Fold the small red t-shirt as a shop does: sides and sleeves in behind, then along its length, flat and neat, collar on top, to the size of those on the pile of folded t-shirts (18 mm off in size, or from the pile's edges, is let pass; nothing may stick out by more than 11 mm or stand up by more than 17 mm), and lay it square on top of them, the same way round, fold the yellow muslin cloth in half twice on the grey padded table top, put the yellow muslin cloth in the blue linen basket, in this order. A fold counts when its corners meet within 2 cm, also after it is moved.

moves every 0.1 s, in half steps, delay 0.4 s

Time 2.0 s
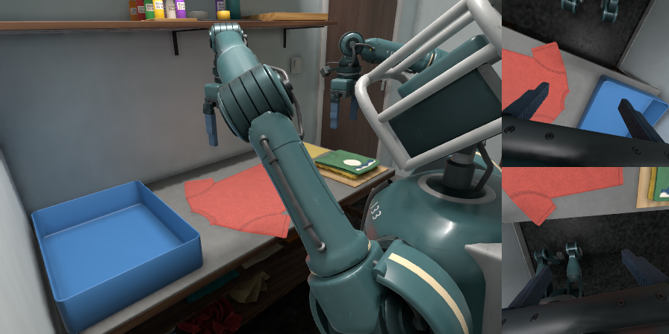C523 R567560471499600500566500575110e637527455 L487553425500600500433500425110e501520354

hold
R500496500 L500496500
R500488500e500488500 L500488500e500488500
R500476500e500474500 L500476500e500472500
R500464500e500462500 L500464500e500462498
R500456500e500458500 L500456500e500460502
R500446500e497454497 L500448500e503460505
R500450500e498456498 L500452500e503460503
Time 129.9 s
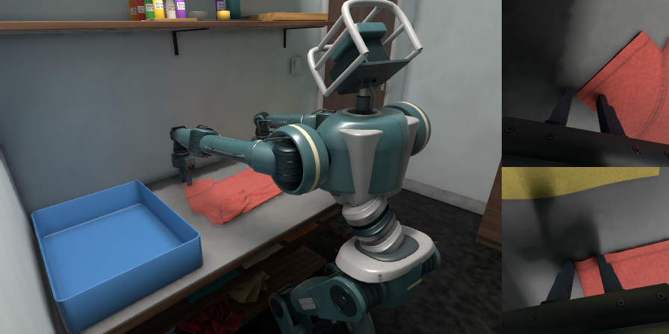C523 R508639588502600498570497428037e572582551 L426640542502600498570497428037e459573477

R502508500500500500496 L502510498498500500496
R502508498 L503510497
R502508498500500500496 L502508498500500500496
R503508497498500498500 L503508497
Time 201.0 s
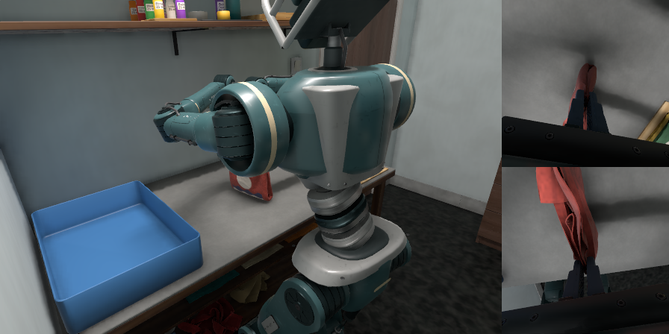C523 R504589495503600503570495571007e566543533 L477590522503600503570496571007e445551452

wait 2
R524482507498490502500 L514482497498488500500
R548464514497480505500 L529466493497478503500e511472512
R555458508495474505500 L535458482495474503500e504452509
R549462497495472503500 L530460469495472503500e491450496
R540464487494470501500e523492501 L520464454497470503500e480448486
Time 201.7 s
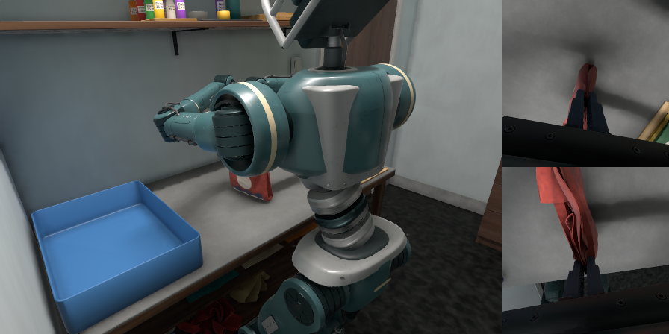C523 R504589495503600503570495571007e566543533 L477590522503600503570496571007e445551452

R538466477494470501500e525490502 L518468445494470501500e474446477
R535470472494468501500e523486501 L514470435494468501500e471450474
R528472469494468501500 L513474429494468501500e471464470
R519478467494468501500 L508478426494468501500e470466466
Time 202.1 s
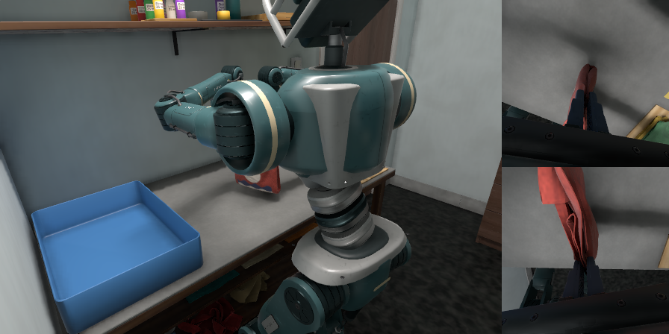C523 R515581496499600501556500583007e578540535 L483582518500600501555499583007e446543454

R515482468494468501500 L503482425494466499500e469466462
R511484467494468501500 L502484426494466499500
R505488468494468501500 L501488424494468499500
R499490469494468501500 L498490429494470499500
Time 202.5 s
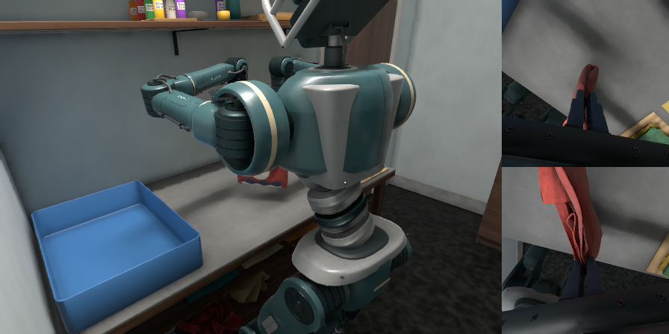C523 R522574491499600497534504594007e583537535 L487575504499600497534503594007e440532448

R497492470494470499500 L496492429494470499500e474480459
R495494468496472499500 L495494431494470499500e475470454
R493496469496474499500 L495494433494472499500e478478456
R489496470496476499500e472486494 L494496438494474499500e479490460
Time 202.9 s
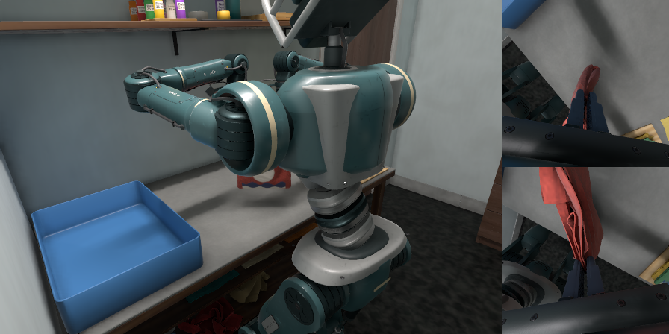C523 R525570484499600493510507599007e581537535 L487572487499600493510507599007e433527440

R486498473496478501500e476474493 L493498444496478499500e479496460
R486498473496478501500e472482492 L494498446495480497500
R488498474496480499500 L494498448495480497500
R486498476496484499500 L493498452496482499500
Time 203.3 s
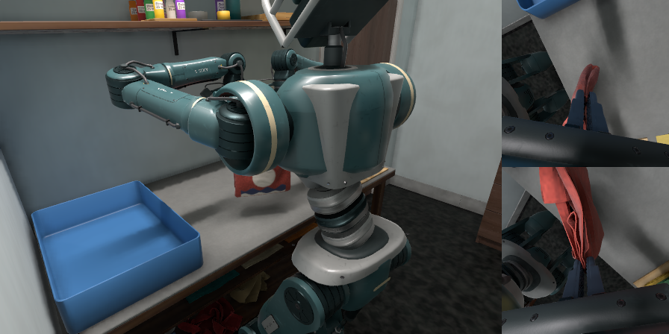C523 R524569477501599489488511599007e574537535 L486570472501599490488510599007e427523430

R486500476496486499500 L492500457496486499500
R486500476498486498500 L493500461496488499500
R487500478498488498500 L492500465496488499500e492488465
R489500480498492500500 L493500469496490499500e494480464
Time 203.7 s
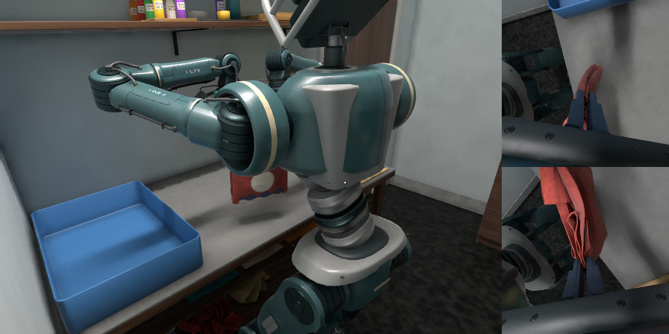C523 R521569471504599487472514595007e568533533 L485570460505599487472514595006e423522421

R492500483498494500500 L494498475498492500500e495486470
R494500491 L497498486e496494482
L499500496e499498494
Le500498500
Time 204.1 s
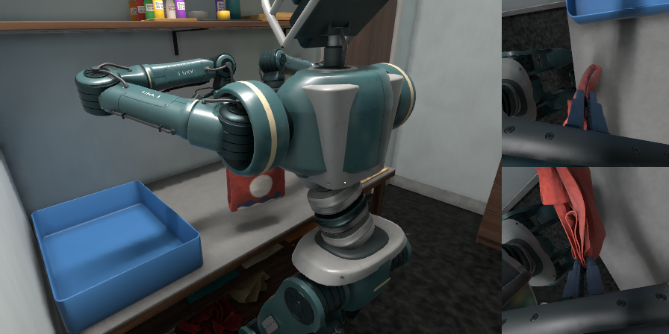C523 R518569466507599485462516591007e561533531 L483570451507599485463516591006e420522413

R500498500
hold
hold
hold
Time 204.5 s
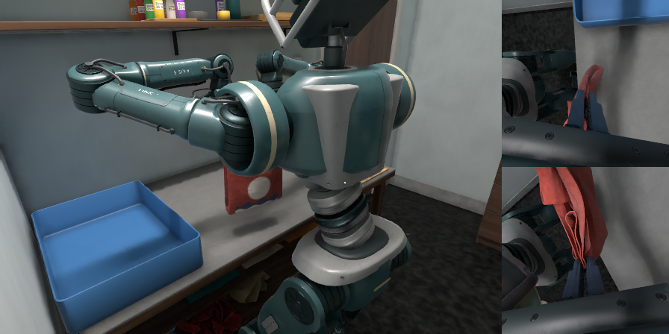C523 R517569463507599484460517590007e558534530 L482570448507599485459517590006e420520409

R500500500500498500500
hold
hold
B500498500
B500495501
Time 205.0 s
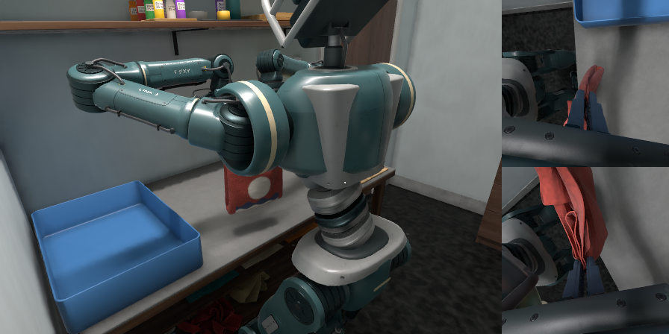C523 R517569463507599484460517590007e558533530 L482570448507599484460517590006e420519409

B499491503
B499488504
B499485504
B498482505
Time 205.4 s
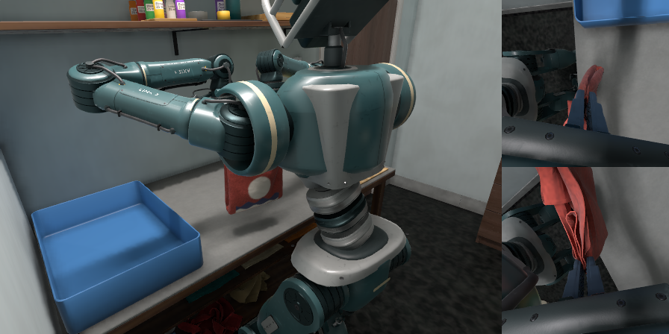C523 R517569464507599484459517590007e558533530 L483570448507599484460517590006e420519409

B498479506
B498476507
B498473507
B498471508
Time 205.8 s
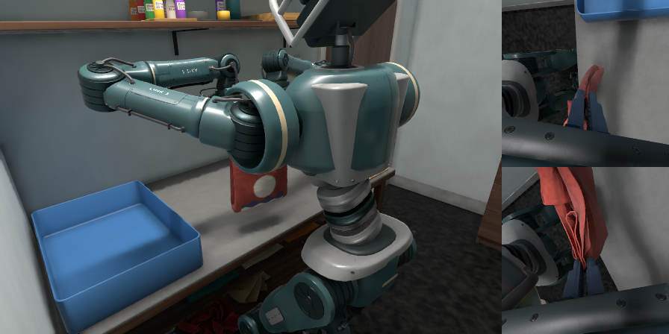C523 R521569466507599485458517589007e561533533 L487570450507599484459517589006e424519411

B498469509
B497467509
B497465509
B497464510
